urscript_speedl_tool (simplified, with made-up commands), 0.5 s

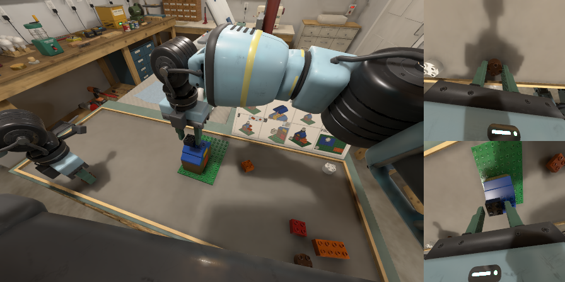R -65 310 285, 0 100 0, 93 0 -36, 45. L -399 416 212, 0 100 0, 89 0 -45, 31. Base. Head 10 49. Camera 441, 0 75 66, 100 0 0

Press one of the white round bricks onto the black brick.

right: speedl(in_tool([0.008, 0.026, -0.055, 0.00, 0.00, 0.01]), a=5)
right: rq_move(135)
left: speedl(in_tool([0.000, 0.000, -0.041, 0.00, 0.00, 0.11]), a=5)
left: rq_move(255)
set_base([0.000, 0.000, 0.000])
set_head([0.00, 0.00])
